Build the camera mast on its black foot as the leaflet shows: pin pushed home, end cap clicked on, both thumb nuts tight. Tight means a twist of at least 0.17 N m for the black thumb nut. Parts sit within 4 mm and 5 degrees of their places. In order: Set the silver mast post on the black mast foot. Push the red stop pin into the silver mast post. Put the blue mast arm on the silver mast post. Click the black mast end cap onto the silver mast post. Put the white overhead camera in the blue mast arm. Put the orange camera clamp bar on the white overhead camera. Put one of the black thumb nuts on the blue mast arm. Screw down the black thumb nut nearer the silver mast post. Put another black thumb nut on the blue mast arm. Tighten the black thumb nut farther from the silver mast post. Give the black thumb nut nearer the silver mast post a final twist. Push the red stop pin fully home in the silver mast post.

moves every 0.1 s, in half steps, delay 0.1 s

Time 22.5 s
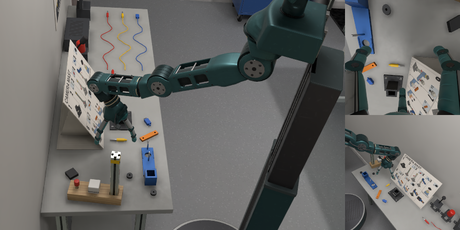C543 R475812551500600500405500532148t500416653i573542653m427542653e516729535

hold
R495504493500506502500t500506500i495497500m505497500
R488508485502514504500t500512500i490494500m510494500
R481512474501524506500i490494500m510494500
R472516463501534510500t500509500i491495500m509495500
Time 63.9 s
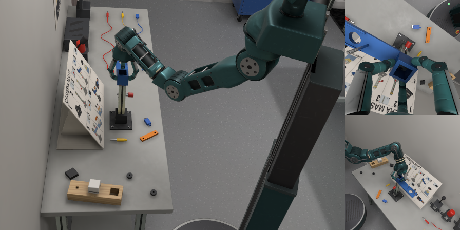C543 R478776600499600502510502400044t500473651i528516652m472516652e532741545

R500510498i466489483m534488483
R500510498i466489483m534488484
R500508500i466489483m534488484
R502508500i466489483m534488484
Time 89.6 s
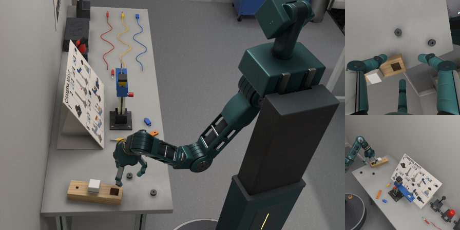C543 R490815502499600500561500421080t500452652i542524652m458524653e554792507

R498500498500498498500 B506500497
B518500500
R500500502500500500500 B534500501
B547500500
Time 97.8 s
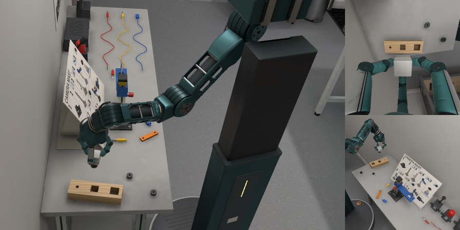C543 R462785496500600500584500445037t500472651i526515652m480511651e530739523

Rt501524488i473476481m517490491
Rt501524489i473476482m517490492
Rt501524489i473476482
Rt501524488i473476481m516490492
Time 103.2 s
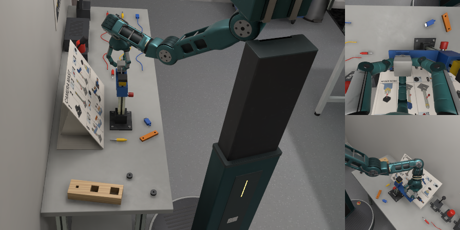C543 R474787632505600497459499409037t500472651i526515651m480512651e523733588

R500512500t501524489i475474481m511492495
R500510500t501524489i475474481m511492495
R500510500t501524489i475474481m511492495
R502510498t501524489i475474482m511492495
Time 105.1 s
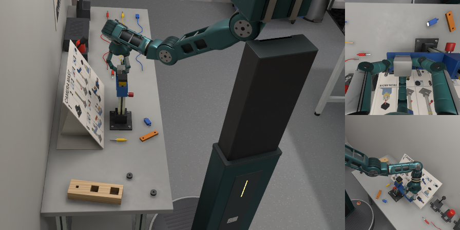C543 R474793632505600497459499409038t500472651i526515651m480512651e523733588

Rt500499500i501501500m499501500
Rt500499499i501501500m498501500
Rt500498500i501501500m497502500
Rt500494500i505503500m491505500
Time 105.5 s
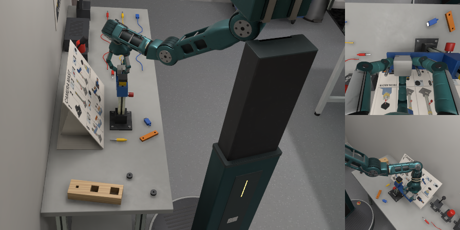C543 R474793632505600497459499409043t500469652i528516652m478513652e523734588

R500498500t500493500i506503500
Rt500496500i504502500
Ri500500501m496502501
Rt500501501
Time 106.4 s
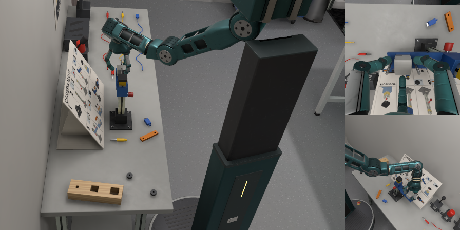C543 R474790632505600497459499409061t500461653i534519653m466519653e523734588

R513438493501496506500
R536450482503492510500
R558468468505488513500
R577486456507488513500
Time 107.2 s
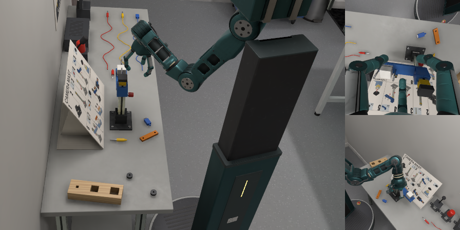C543 R497782618491600503469500405073t500455653i538522653m461523653e546754576

R561572418498502498500
R544580414496504496500
R528588412497504494500
R515590417497504494500
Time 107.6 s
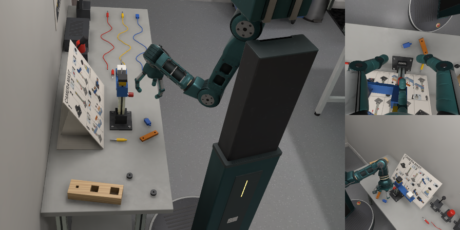C543 R509798601493600502468499405073t500455653i538522653m461523653e565762564

R506590424497506494500
R499586434497506494500
R496578445497504494500
R496568459496504496500
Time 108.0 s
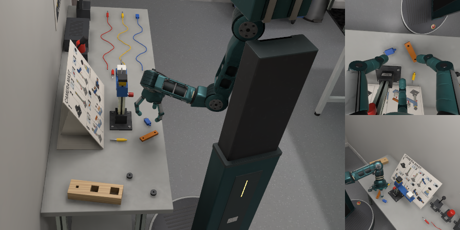C543 R510816585498600501464500407073t500455653i538522653m461523653e571763560

R497558472498504498500
R498546482498502498500
R499532490
R500520498
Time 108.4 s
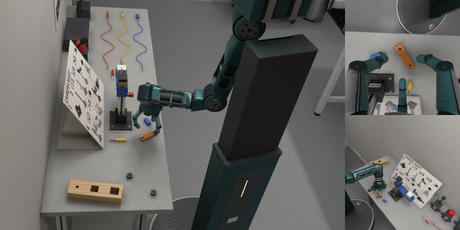C543 R510827580500600500462500407073t500455653i538522653m461523653e569763559

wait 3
R500500500
hold
hold
R500512500502502500500t500502500i498499500m502499500
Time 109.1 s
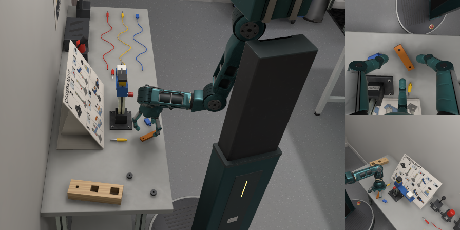C543 R510830580500600499462499407073t500455653i538522653m461523653e568762559

R500526500t500505500i495497500m504497500
R500536500t500505500
R500538500t500505500i495497500m505497500
R500530500t500506500i495497500m505497500
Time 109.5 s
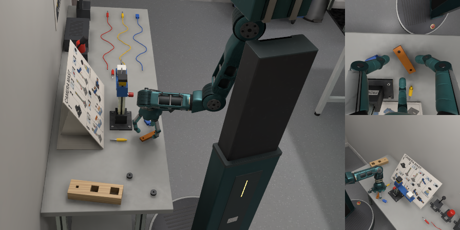C543 R510834580500600500462500408066t500459653i535520653m464521653e567762559

R500520500t500506500i495497500m505497500
Rt500506500i495497500m505497500
Rt500506500i495497500m505497500
Rt500506500i495497500m505497500
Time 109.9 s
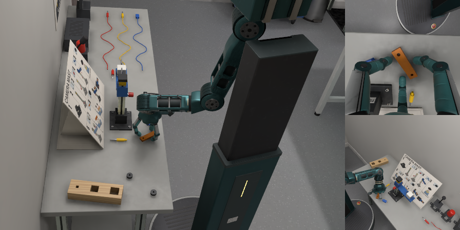C543 R510839580500600500462500408054t500465653i531518653m469518653e566762559

Rt500506500i495497500m505497500
Rt500506500i495497500m505497500
Rt500506500i495497500m505497500
Rt500506500i495497500m505497500
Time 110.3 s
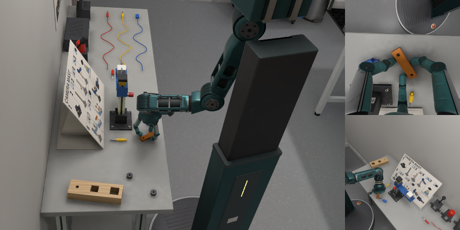C543 R510839579500600500462500408042t500473653i527516653m474515653e566762559

Rt500506500i495497500m505497500
Rt500506500i495497500m505497500
Rt500506500i495497500m505497500
Rt500503500i499499500m505497500
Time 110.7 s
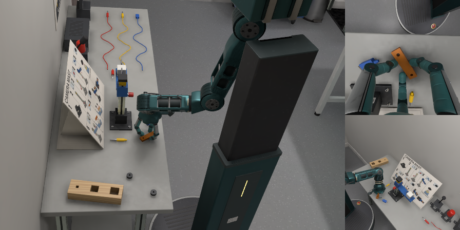C543 R510838579500600500462500408030t500480653i523513653m480511653e566762559

Rt500500499m505497499
Rm505497499
Rm505497499
Rm505497500
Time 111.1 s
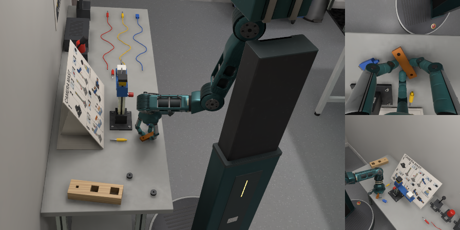C543 R510838580500600500462500408026t500481652i523514653m484509653e566762559

hold
Rm506497499
Rt500501500i496497498m504498498
Rt500505498i491495496m508496495
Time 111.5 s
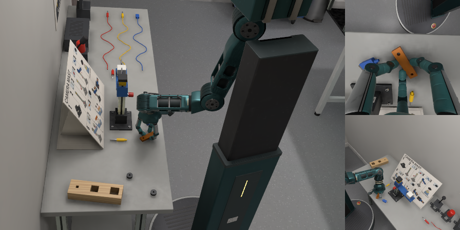C543 R509838580500600500462500408025t500481652i524514653m486508653e566762559

Rt500506497i489494495m509495494
Rt500505498
hold
hold
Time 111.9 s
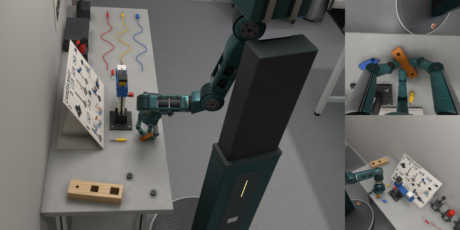C543 R510839580500600500462500408020t500485651i524514652m489506651e566762559

Rm507496497
hold
hold
R502486500
R502466502500498500500
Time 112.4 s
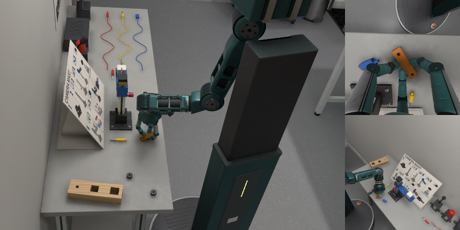C543 R510839580500600500462500408020t500485651i524514652m489506652e566762559

R501446510500488500500
R500432520500478500500
R498418534502468500500
R499408548502462500500
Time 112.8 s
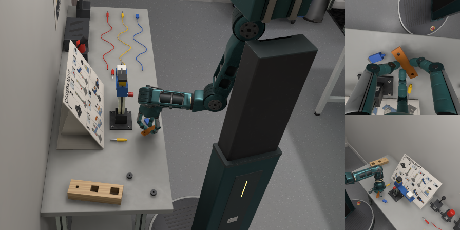C543 R510829582500600500469500405020t500485651i524514652m489506652e570763559

R495402560502460502500
R490400569502460502500
R484402575502462500500
R476406576502462500500
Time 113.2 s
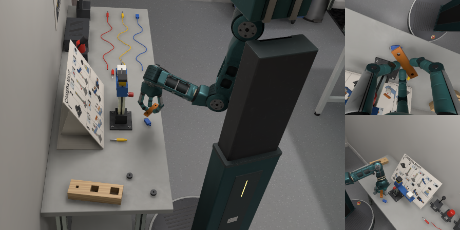C543 R508808593498600501497500400020t500485651i524514652m489506652e572763560

R465410577502464500500
R457416578500466500500
R443424578500468498500
R431434577500470498500
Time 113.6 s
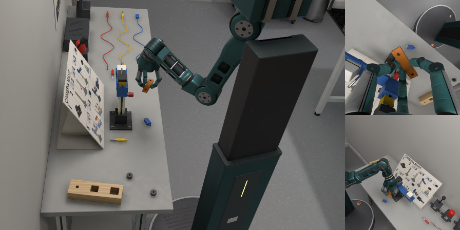C543 R502789609498600500523501403020t500485651i524514652m489506652e561761567

R422448570500472498500
R419460564500474498500
R422476552498476496500
R429490543498480496500
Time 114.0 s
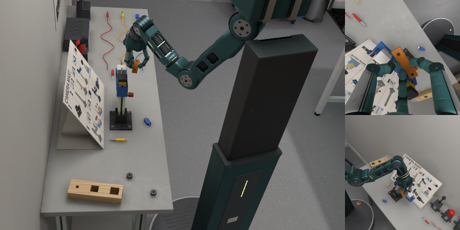C543 R486778624500600500542500409020t500485651i524514652m489506652e544752580

R442506530498482498500
R456516519500484500500
R475522507500490500500
R492520501
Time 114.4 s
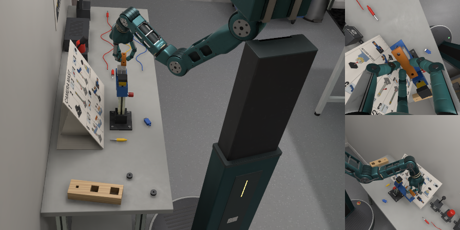C543 R473778632503600498555497416020t500485651i524514652m489506652e534744586

R500512498
hold
hold
hold
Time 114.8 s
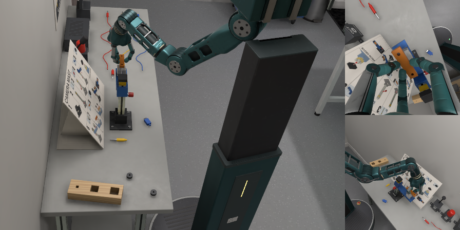C543 R472781632503600498556497417020t500485651i524514652m489506652e534744586

hold
R500502500500498500500
R500502498
R500504498498498500500
R500506498
R500510500
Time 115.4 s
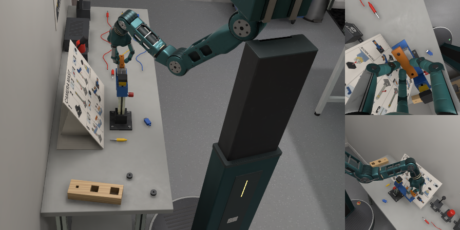C543 R472781631503600498557496418020t500485651i524514652m489506652e534744586

R500512500
R500512500
R500510500
R500510500
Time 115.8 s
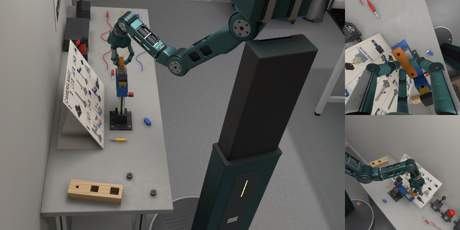C543 R472784631503600498557496418020t500485651i524514652m489506652e535744586

R502510500
R502512500
R500512500
R500512500
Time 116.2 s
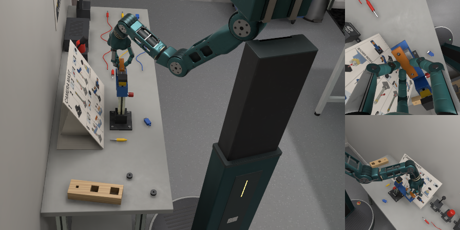C543 R472786632503600498557496418020t500485651i524514652m489506652e535745586

R500510500
hold
R502504498
hold
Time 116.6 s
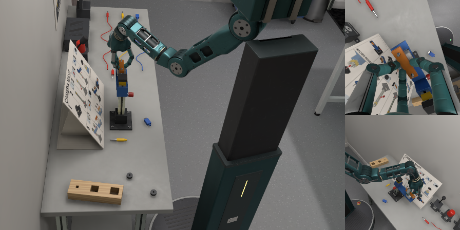C543 R472788632503600498557496418020t500485651i524514652m489506652e535745585

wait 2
R500502500t500501499i491495497m505497497
R500500502t500494500i496498498m497502499
Rt500486502i502501500m487508501
Rt500483502i505503500m483510501
Rt500487502m484509501
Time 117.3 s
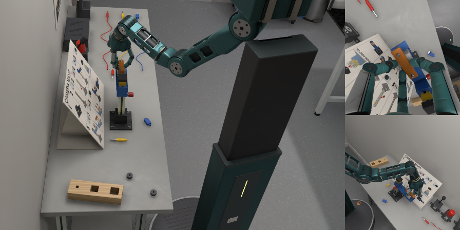C543 R472788632504600498557496418031t500476652i524514652m483510652e535745586

Rt500494500m487508500
Rm496503500
Rm500500501
R500498500m502499500
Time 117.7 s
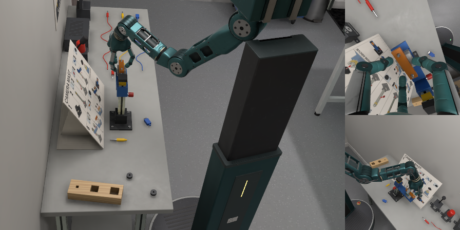C543 R472788632503600498557496418050t500467652i528516652m470517653e535745586

Rm502499500
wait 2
R500484500t500495500i504502500m496502500
R498466498
R485456488502504500500
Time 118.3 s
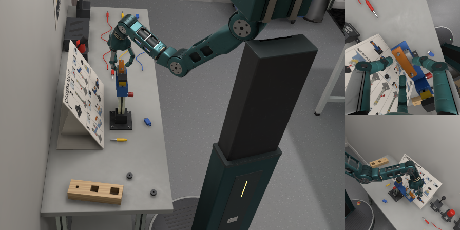C543 R472785632503600498557496418053t500465652i530517652m470517653e535745586

R473454471502508498500i502501500
R456460445502512498500
R444472423500514498500
R442484405500514498500
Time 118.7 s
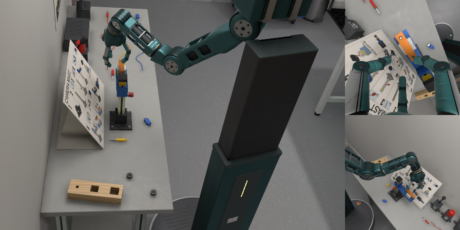C543 R466777624504600499551497414058t500462652i533519652m468519653e530742584

R451494396502514498500
R466506388502514498500
R482516385500514498500
R502528386500512500500
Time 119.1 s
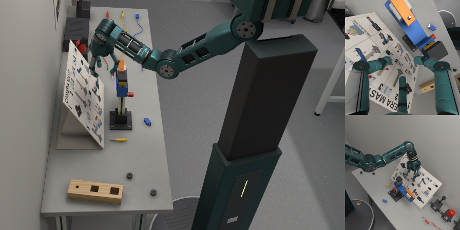C543 R456776601505600500542498409059t500462652i533519652m468519653e523739573

R518536389500512500500
R530544393500512500500
R535548397500510500500
R541552400500510500500
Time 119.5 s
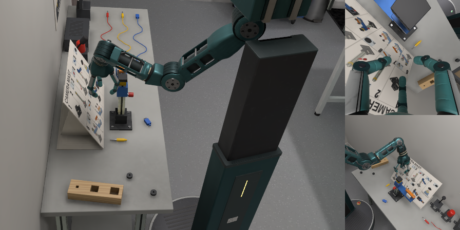C543 R460784578504600500534498406059t500462652i533519652m468519653e526744561

R545552402500510502500
R549554405500510502500
R550556407500510500500
R550558409500508500500
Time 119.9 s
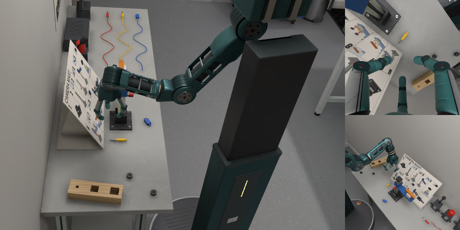C543 R470796558503600500527499404059t500462652i533519652m468519653e536750552

R552560409500508500500
R552562411500510502500
R554562413498510502500
R551564419498510502500
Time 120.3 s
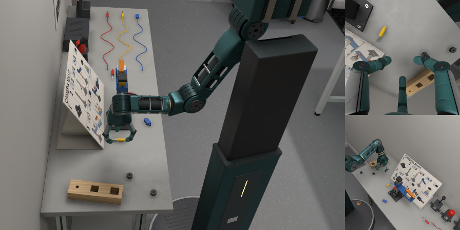C543 R481808539502600501520500402059t500462652i533519652m468519653e544754545

R546562429500510502500
R541560440500510500500
R533554451500508502500
R524548462500506502500
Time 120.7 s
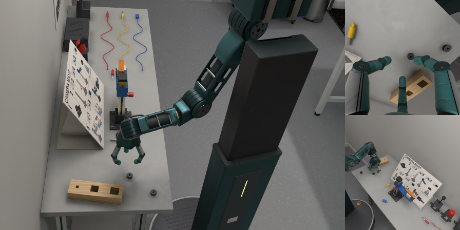C543 R490821525501600501513501401059t500462652i533519652m468519653e549755540

R517542474498506502500
R509530487
R502520496
R500510500
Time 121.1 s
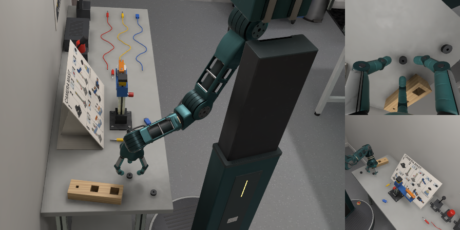C543 R494829520499600500510501401059t500462652i533519652m468519653e549754537

R498504500
hold
hold
hold
R500510500500500498500t500504500i496498500m504497500
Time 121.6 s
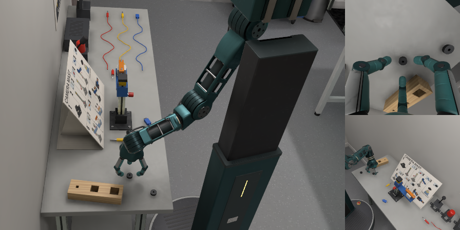C543 R493830520499600500510500401059t500462652i533519652m468519653e549754537

R500524498
R500532498t500504500i496498500m504497500
R500534500t500504500i496498500m504497500
R500528500t500504500i496498500m504497500
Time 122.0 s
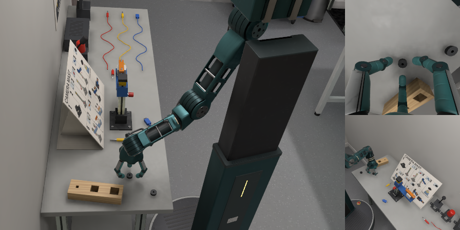C543 R494834520500600500510500401051t500466652i529517652m471517653e547753536

R500518500t500504500i496498500m504497500
R500508500t500504500i496498500m504497500
Rt500504500i496498500m504497500
Rt500504500i496498500m504498500
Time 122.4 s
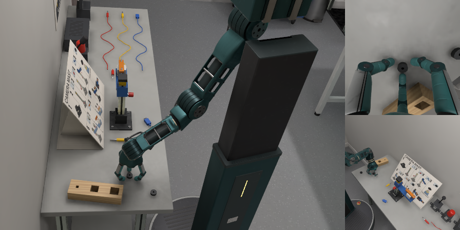C543 R493839520500600500510500401041t500471652i525515652m476514652e544751534

Rt500504500i496498500m504497500
Rt500504500i496498500m504497500
Rt500504500i496498500m504497500
Rt500504500i496498500m504497500
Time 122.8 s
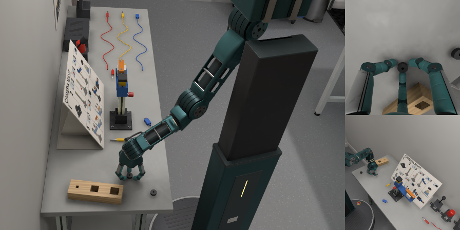C543 R493839520500600500510500401031t500476652i521512652m480512652e545752534

Rt500504500i496498500m504497500
Rt500504500i496498500m504498500
Rt500504500i496498500m504497500
Rt500501500i498499499m502499499
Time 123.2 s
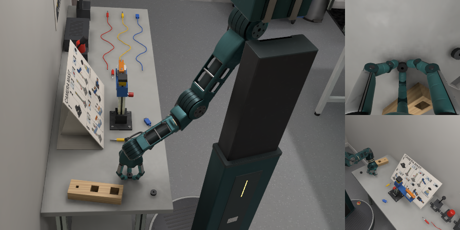C543 R493838520500600500510500401022t500481652i517510653m484509653e545752534

Rt500504498i494496497m506496497
Rt500507496i490494494m510494494
Rt500508496i489494494m511494494
hold
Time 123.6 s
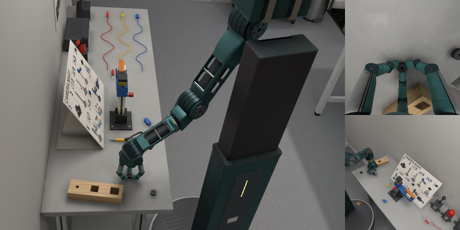C543 R493839520500600500510500401019t500481652i516509652m485509652e545752534

hold
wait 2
R500482500
R498464502
R493448513
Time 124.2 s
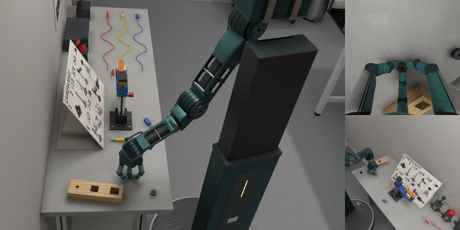C543 R493837520500600500510500401019t500481652i515509652m485508652e545752535

R485438527
R473430545500502498500
R463426562
R455424578
